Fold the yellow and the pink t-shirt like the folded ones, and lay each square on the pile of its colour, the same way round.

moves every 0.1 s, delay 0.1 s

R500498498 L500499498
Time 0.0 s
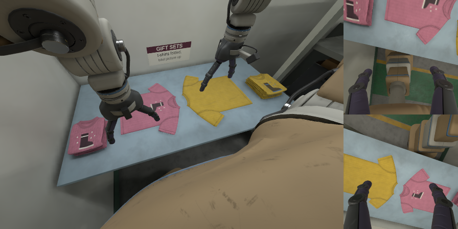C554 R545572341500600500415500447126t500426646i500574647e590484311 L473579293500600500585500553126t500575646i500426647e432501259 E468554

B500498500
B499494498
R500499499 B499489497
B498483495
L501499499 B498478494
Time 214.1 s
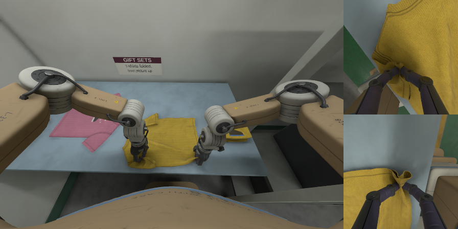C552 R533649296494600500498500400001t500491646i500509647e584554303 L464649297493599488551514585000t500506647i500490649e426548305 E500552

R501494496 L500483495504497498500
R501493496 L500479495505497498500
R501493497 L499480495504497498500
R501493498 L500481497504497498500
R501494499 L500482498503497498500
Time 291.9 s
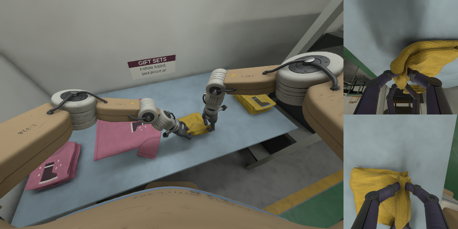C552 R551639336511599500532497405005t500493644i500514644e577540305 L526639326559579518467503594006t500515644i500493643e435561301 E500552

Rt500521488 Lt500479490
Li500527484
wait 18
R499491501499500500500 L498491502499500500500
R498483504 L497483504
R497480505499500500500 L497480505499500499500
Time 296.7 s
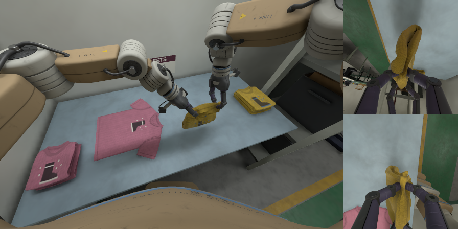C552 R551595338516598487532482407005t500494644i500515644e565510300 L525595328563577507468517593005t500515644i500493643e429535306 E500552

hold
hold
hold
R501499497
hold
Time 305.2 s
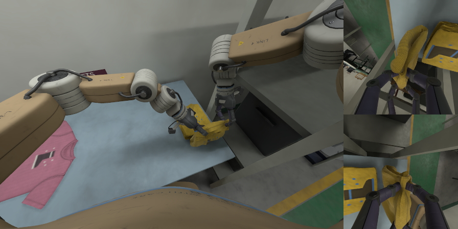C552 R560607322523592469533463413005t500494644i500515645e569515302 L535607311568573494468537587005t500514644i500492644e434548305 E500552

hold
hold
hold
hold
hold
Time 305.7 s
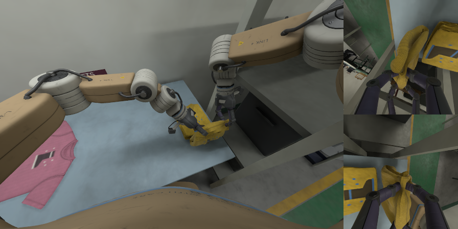C552 R560607322523592469533463413005t500494644i500515645e569515302 L535607311568573494468537587005t500514644i500492644e434549305 E500552

R497500503502500500500 L497500503502500501500
R495502507503500501500 L495502508503500501500
R494502509503500502500 L494502510503500501500
R495502510504500501500 L493502511503500501500
R495502510504500501500 L493502511504500502500
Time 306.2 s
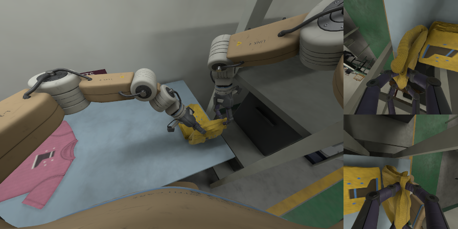C552 R558608325521594472533466412005t500494644i500515645e568515302 L533608315567574496467534588005t500514644i500492644e433548305 E500552

R495502510504500501500 L494502511504499502500
R495501511505499502500 L495501511505499502500
R495500512506499502500 L494500512505500502500
R494500512506500502500t500521488 L494500513506500502500t500478489
R494500513506500502500 L494500514506500502500
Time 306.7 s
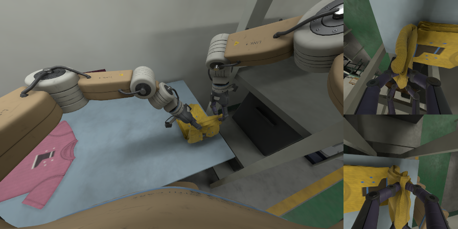C552 R556610332519596480535474410005t500494644i500515645e567517302 L531610321565576502466526590005t500515644i500493644e433547305 E500552

R494500513506500502500 L494500514506500502500
R494500513506500502500 L493500514506500502500
R494500513506500502500 L494500513506500502500
R495500513506500502500e500509502 L494500513505499502500
R495501512506500503500 L494501513506500502500
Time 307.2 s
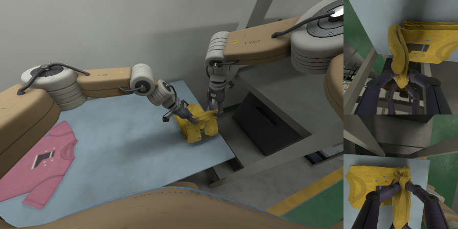C552 R552611340516598490535485408005t500494644i500515645e566518303 L527611330562578511465515593005t500514644i500493644e433545305 E500552

R495503512506500503500 L494503514506500503500
R495504513506500502500 L494504513506500503500
R495505513506500502500i500469483 L494504512506500502500
R494505513507500502500e500513503 L493505513507500502500
R494506512507500502500 L493507513507500502500
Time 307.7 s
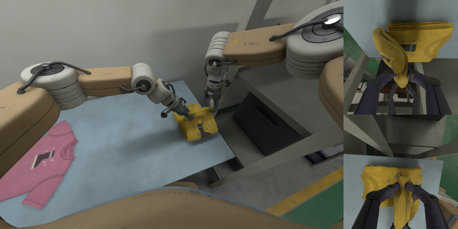C552 R549613348511599500536496407005t500494644i500515644e567521303 L524613338559579519465504594005t500515644i500493644e433544305 E500552

R495508512507500502500t500522487 L494508513507500502500
R495508511506500502500 L495508512506499502500
R497504507504500502500 L497504507
L498500501501500501500
hold
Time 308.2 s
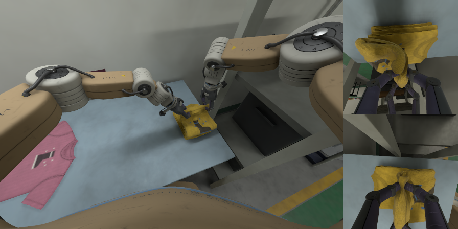C552 R547617355508599510536507407005t500493645i500514644e568526304 L522617345556578527464494593005t500515644i500493643e434546305 E500552

hold
hold
hold
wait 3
R498502504502500501500 L497503505502500501500
R496506510504500501500 L495507511504500501500
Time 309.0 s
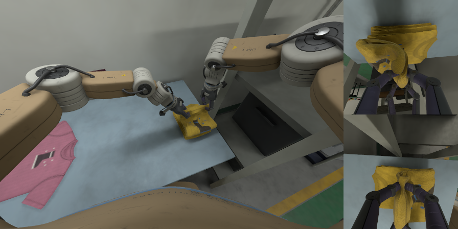C552 R546618356507599511536508407005t500493645i500514644e568526305 L521618346555579527465492593005t500515644i500493643e434546305 E500552

R495509512504500501500 L494508512505500501500
R495509511505500502500e494517500 L494508511505500502500
R496508509505500502500e497516501 L495508510505500502500e506503500
R497508509505500502500 L496509509505500502500
R497508508505500501500 L496508509505500501500
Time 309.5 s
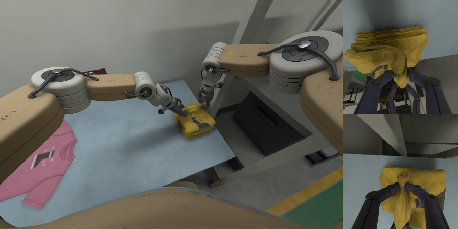C552 R544622362504598518535515408004t500493645i500514644e567531305 L519622352553578533465484592005t500515644i500493643e435548305 E500552

R497510506504500501500 L496510507503500501500
R497509506503500501500 L496509507503500501500
R497509506503500501500 L496509506503500501500
R497509505504500501500 L496509505504499501500
R498508504504500501500 L497508504503499501500i500528483
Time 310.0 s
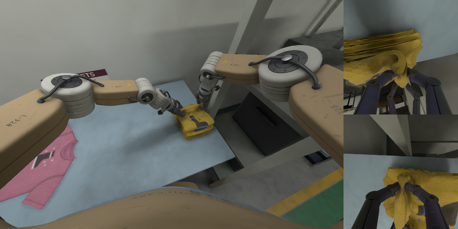C552 R542628367502597524535522409004t500493645i500514644e564537305 L517628356552577537466478591005t500515644i500493643e437551304 E500552

R499505501502500501500 L498504502502500501500
hold
L499499499
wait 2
Rt500522487i500470484 Lt500478489
Rt500511493i500481491 Lt500487494i500516491
Rt500490500i500502500 Lt500505500i500492501
Rt500475501i500518502 Lt500518501i500475503
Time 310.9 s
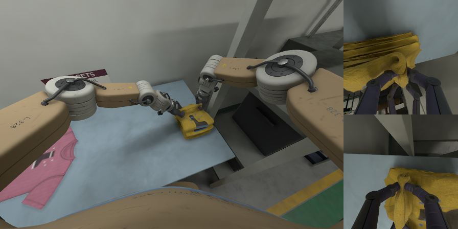C552 R542630368501597526535524409005t500493645i500514644e564539305 L517630358551577539466476591005t500515645i500493643e437553304 E500552

Rt500474501i500523503 Lt500520501i500472503
Rt500481500i500523502 Lt500516501i500475502
Rt500494500i500517501 Lt500505501i500488501
Li500498500
Lt500498500i500502500
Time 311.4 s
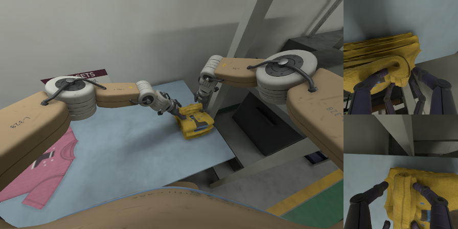C552 R542630368501596526535524409057t500464646i500537646e564539305 L517630358551577540466476591056t500537646i500464646e437553304 E500552

R500498498t500501500i500498500 L500497499
R500497498t500503500
Rt500512498i500482498
Rt500521495i500469493 L499498498
R501498497t500520494i500471492
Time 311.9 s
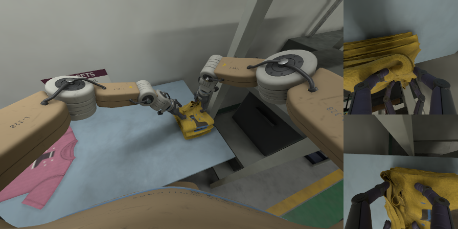C552 R542630369501596526535524409050t500469646i500536646e564539305 L517630358551577540466476591052t500535646i500466646e437553304 E500552

R501497497t500512497i500484496 L499497498
Rt500504501i500498501 L500497498
R500497496t500500503i500504504
Rt500499503i500506504 L500498497
R501498496 L500498496
